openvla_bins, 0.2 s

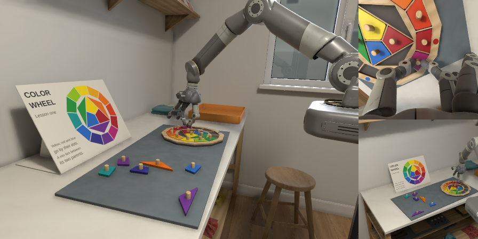R 42 13 1211, -13 97 20, -67 -24 70, 11, tips 0 -18 176, 30 115 166, 0 16 179, -30 105 171. Camera 341, 4 -97 -23

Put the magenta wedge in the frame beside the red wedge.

128 115 124 128 128 128 31 128 126 128 128 128 128 128 131 128 128 128 128
